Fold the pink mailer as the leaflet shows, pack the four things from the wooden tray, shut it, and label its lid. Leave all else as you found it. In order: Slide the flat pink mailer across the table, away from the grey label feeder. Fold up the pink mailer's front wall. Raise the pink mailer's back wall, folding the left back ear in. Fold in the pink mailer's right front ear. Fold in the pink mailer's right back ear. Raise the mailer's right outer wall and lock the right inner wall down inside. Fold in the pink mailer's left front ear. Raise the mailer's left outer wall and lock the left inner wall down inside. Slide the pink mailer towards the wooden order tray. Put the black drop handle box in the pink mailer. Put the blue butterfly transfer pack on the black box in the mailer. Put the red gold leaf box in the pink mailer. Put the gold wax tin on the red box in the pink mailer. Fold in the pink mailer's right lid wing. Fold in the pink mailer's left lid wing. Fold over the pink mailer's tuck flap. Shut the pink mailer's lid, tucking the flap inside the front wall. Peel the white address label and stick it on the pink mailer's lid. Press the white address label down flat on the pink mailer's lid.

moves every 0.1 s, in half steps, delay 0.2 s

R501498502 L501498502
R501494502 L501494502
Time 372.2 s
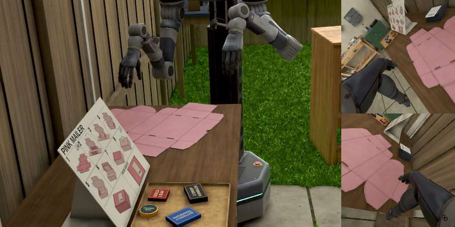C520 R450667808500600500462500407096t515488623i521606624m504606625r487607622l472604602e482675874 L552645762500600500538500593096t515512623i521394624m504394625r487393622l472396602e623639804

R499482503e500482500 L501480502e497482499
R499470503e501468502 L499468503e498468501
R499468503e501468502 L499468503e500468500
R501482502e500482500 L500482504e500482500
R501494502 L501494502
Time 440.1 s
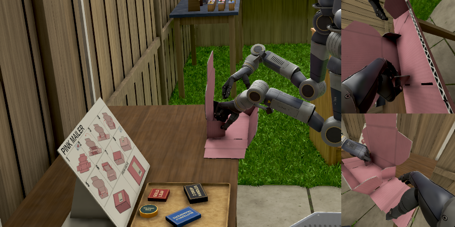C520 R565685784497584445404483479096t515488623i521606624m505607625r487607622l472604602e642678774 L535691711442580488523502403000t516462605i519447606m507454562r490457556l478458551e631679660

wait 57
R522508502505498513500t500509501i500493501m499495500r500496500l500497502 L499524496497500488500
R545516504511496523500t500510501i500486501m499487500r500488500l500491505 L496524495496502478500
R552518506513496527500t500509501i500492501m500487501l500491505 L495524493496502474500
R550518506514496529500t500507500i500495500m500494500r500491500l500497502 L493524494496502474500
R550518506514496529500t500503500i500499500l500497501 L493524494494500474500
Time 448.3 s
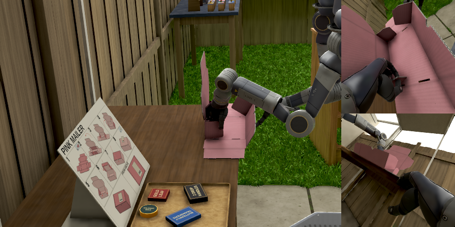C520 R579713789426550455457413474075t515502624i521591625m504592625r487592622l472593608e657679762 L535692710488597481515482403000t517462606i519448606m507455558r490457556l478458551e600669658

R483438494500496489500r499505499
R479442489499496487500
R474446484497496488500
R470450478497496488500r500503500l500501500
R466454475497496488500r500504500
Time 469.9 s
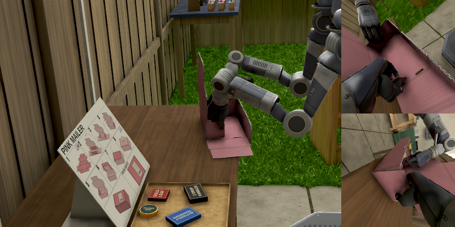C520 R537690765440580492504493400003t510543621i522561624m504562624r488563621l473564609e631675781 L536692709488598482499482402000t517464607i519448606m507455563r490457556l478458551e598668657

R500552500t508513495i500498499m500498500r500498500
Rt509513495i500499499r500499500
Rt509511497m500499500l500500499
Ri499500500
Rt508510497
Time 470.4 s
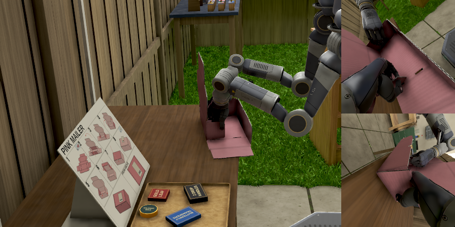C520 R537693765440580492504493400005t508542622i521562623m504562624r488563621l472564609e633675780 L536692709488598482499482402000t517464607i519448606m507454563r490457556l478458551e598668657

Ri500501501
R503526501t507514495i500498500m500498499
R503510501t509526488i500491497m501494498r500497499
R501492502t510533482i500487495m501492497r500496499l500499500
R502490499t510533481
Rt509534480i500486494m500490496r501495499
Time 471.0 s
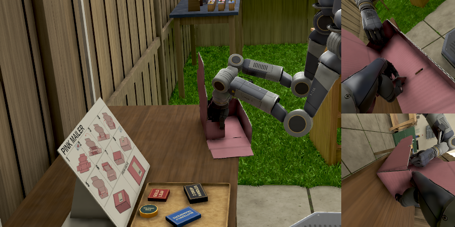C520 R537693765442581493503494400005t510542622i520561624m504562624r487563621l472564609e632675780 L536692709488598482499482402000t517464607i519448606m507454563r490457556l478458551e598668657

Ri499486495l500498500
R504496499
Rr500495498
hold
hold
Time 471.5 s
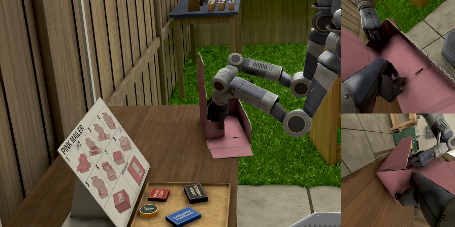C520 R537692765442581493504494400003t511542623i520560624m504561624r488562621l473563609e632675781 L536692709488598482499482402000t517464607i519448606m507455563r490457556l478458551e598668657

R502508499t507529485i500491496m500493497r500496499
R502518499t506524489i500494498m500494498r500497499
R502522499t505520491i500496498m500495498
R502530499t505518493i500497499m500496499
R502530499t507516494m500497499r500498499
R502530499t507515495i500498500
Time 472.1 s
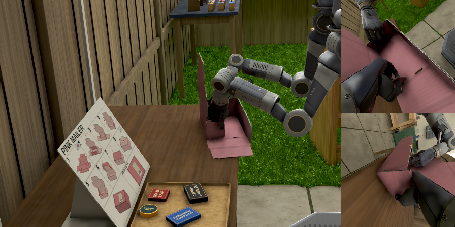C520 R537693765441580493504494400004t510542623i521561623m504561624r487562621l472563609e633675780 L536692709488598482499482402000t517464607i519449606m506454563r490457556l478458551e598668657

Rt507514495i500499500l501500500
Rt507513496r500499500
hold
Rt507512496m501498499
R502526499t507516494i500497499m501497499r501498500
R502510499t509528486i500491496m501493497r501496499
R502492499t510536479i500486494m500491496r501495498l500499500
R502490499
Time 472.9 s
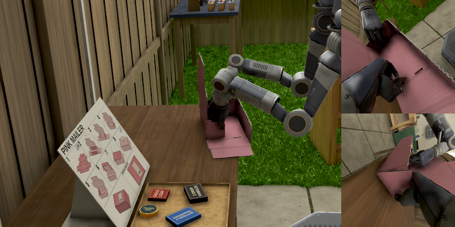C520 R537694765442581493503493400005t510541623i521561624m504561624r487562621l473564609e632675780 L536692709488598482499482402000t517464607i519449606m506454563r490457556l478458551e598668657

Ri499486495m500490496
Rl500498500
hold
hold
R502512499t508533482i499488495m500492496r500496499
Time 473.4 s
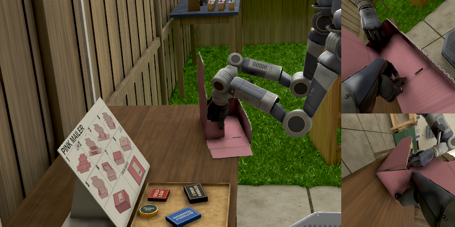C520 R537693766442581493504494400003t511542623i521560624m504561624r488562621l473563609e632675781 L536692709488598482499482402000t517464607i519448606m507455563r490457556l478458551e598668657

R502524499t506527487i499492497m500494497r500497499
R504532499t506522490i500494498m500495498r500498499
R502546499t506519492i500496499m501496499
R502554499t507518493i500497499l500499500
R502558499t507516494i500498499m500497499r500499500
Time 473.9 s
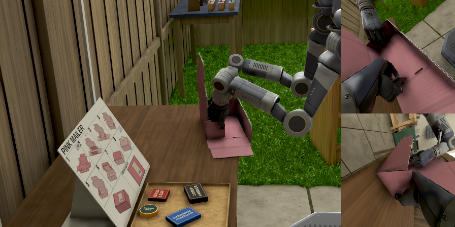C520 R537694765441580493503493400004t510542623i521560624m504561624r488562621l473563609e633675780 L536692709488598482499482402000t517464607i519449606m506454563r490457556l478458551e598668657

R502560499t508515495
Rt508514495i500499500
Rt508514496m500498499
Rt508513496
Ri500499500
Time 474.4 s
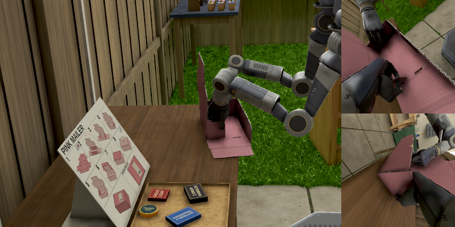C520 R537695765442581493502493400005t509541623i521560623m504561624r488562621l472563609e632675780 L537692708488598482499482402000t517464607i519449606m506454563r490457556l478458551e598668657

hold
R500550500
R500540500t508513496
R500526500
R500514500
R502504499
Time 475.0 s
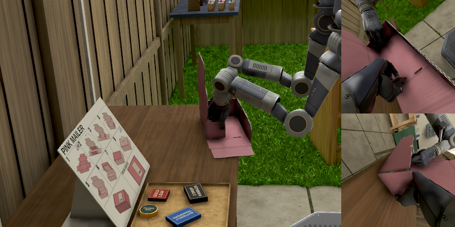C520 R537695765443582493502493400005t509540623i521561624m504561624r488562621l472563609e632675781 L537692708488598482499482402000t517464607i519449606m506454563r490457556l478458551e598668657

R513502499498502505500 L503502501500506500500
R525504497498508505500t506513496 L504502500500512500500
R533504496499510503500 L508502499499514498500
R535504495499510503500i500500499 L510502498499512498500t502477485
R534506493499510503500m500498500 L511502500499512498500
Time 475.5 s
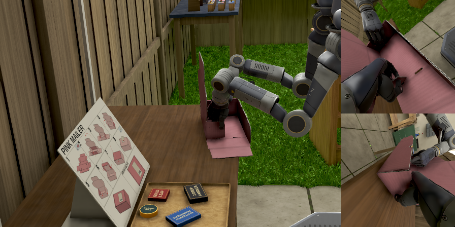C520 R538694765442581495500493400006t511540624i521561624m504561624r488562621l473563609e635676779 L536692709487598483496482402000t517464607i519449606m507454563r490457556l478458551e598668657

R534506493498510501500t504514495 L509502501500514500500
R534506493500510500500 L509502501500514500500
R532506494500510500500 L509504501499512498500
R528506493498508501500 L509502501499510498500
R524506495498506501500 L507502502499508498500
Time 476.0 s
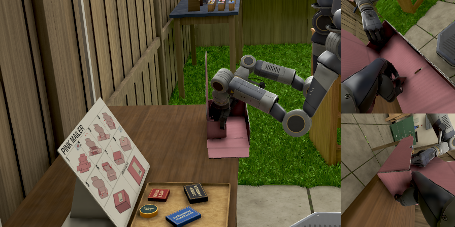C520 R546694765441581501489494401006t511540624i521561623m504561625r488562621l473562609e645679774 L538692709485598484485482403000t517464607i519449606m506454563r490457556l478458551e597667656

L504504500502506499500
Rt503514495
L503502501499502498500
hold
hold
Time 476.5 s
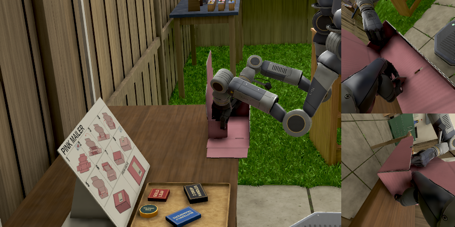C520 R550694764441581504484493402006t511540624i521561623m504561625r488562621l473562609e650679771 L539692708485598485479482404000t517464607i519449606m506454563r490457556l478458551e597667656

R497502497t502510496
R490498495t501503499m500499500
R484496493t500499500i500501500m500501500r500501500l500501500
R484494493t500498500i500503500m500503500r500503500l500503500
Rt499499499i500504500m500504500r500504500l500504500
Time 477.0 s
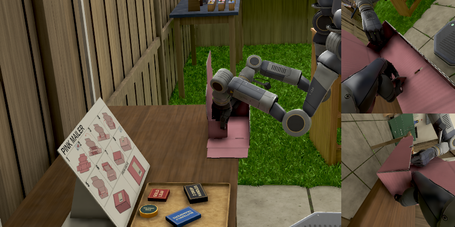C520 R549694764441581504484493402007t511539624i521561623m504561625r488562621l473562609e649679771 L539692709485598485479482404000t517464607i519448606m507454563r490457556l478458551e597667656

R500494496500500500500t499504499i500501500m500501500r500501500l500501500
R513474495500500496500t499499499i500505501m500504500r500504500l500505500
R524450495501498491500t501485499i500515502m500513500r500512500l500511500
R528440493500498489500t503474498i500525502m500517501r500515501l499517500
R529440491500500489500t505465497i500529501m500521501r500520501l499524498
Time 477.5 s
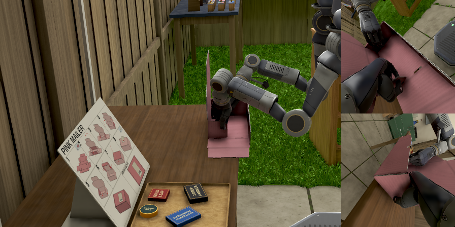C520 R548691763442582504484493402018t511532625i521564623m504564625r488565621l473566609e647679773 L539692708485598485479482404000t517464607i519448606m507455563r490457556l478458551e597667656

R523442487500500489500t503471499i500525500m500526500r500523500l499524495
R518444480500500489500t501479499m500525500r500523500l500520493
R508456467499500487500i500508498m500517499r500516499l500512494
R498472456499500487500t500497500m500508499r500509499
R490486448500498489500r500505499
